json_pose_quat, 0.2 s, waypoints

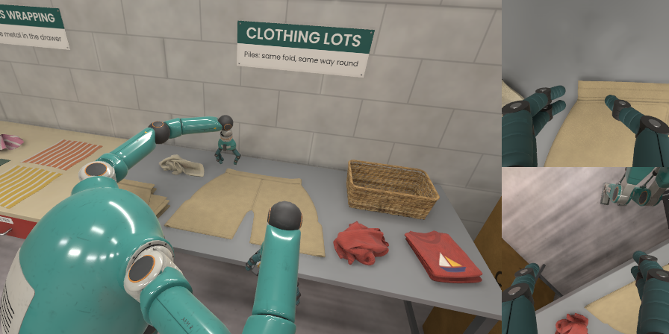R 300 -386 184, 5 9 -99, -11 99 8, 126, tips 0 -75 146, 12 74 147, -12 74 147. L 713 316 70, 17 12 -98, 57 -82 0, 55, tips 0 36 145, 12 -35 146, -12 -35 146. Base. Camera -94 -695 828, 59 62 -52, 74 -67 4
{"right": {"position": [0.300, -0.386, 0.184], "rotation": [0.027, -0.056, 0.997, 0.043], "gripper": 0.126, "thumb": [0.000, -0.075, 0.146], "index": [0.012, 0.074, 0.147], "middle": [-0.012, 0.074, 0.147]}, "left": {"position": [0.713, 0.316, 0.070], "rotation": [0.033, -0.950, -0.294, -0.100], "gripper": 0.055, "thumb": [0.000, 0.036, 0.145], "index": [0.012, -0.035, 0.146], "middle": [-0.012, -0.035, 0.146]}, "base": [0.000, 0.000, 0.000]}

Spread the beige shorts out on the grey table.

{"right": {"position": [0.302, -0.389, 0.180], "rotation": [0.037, -0.082, 0.994, 0.063]}, "left": {"position": [0.713, 0.316, 0.071], "thumb": [0.000, 0.037, 0.145], "index": [0.012, -0.036, 0.146], "middle": [-0.012, -0.036, 0.146]}}
